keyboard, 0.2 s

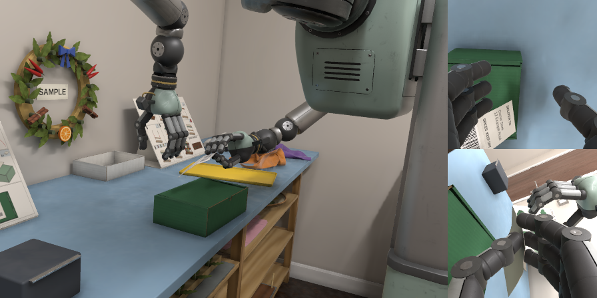R -3 208 1054, -63 6 -78, -26 -95 14, 0, tips 0 -8 145, 23 3 146, 0 7 147, -23 5 146. L -147 188 962, -6 100 7, -89 -8 46, 66, tips 0 43 145, 23 -41 147, 0 -41 147, -23 -40 147. Base. Camera 391, 2 18 98, 100 -8 0

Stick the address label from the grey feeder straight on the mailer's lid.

R> d10 f2 w22 e1 j1 L> a3 r4 w26 k2 q1 j1
